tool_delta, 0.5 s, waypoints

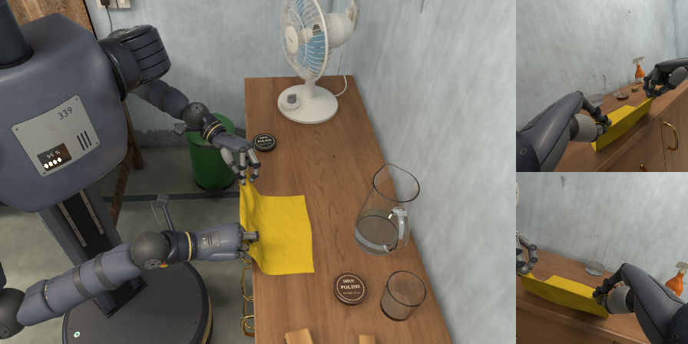R -30 762 498, 48 78 40, 86 -51 -3, 0, tips 12 44 124, 25 48 125, 6 61 124, -10 43 56, -22 42 51. L -34 763 676, 28 74 -61, -81 52 26, 0, tips 12 -43 124, 25 -47 125, 6 -61 124, -10 -43 56, -22 -42 51. Camera 859, 0 74 68, 100 0 0

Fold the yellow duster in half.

R490533526518500508500t504510497i497494498m500499500r500500501l501500501 L481472514479498488500t504489496i498505498m500501500r500500501l500500500
